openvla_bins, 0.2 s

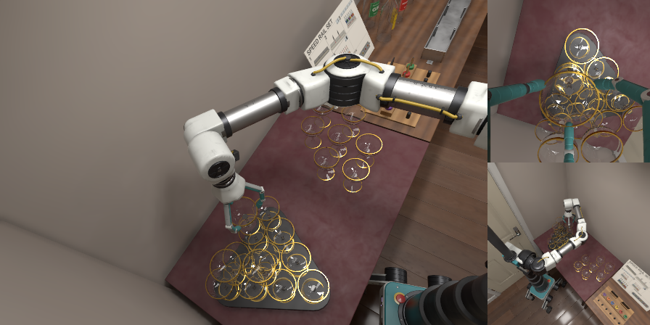R -5 138 853, 20 51 83, 72 50 -48, 80, tips 0 -45 199, 40 24 199, -41 24 199. Base. Camera 1069, -20 -51 -83

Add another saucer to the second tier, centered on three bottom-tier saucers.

128 149 119 124 120 116 96 128 128 128 128 128 128 128 128 128 128 128 128
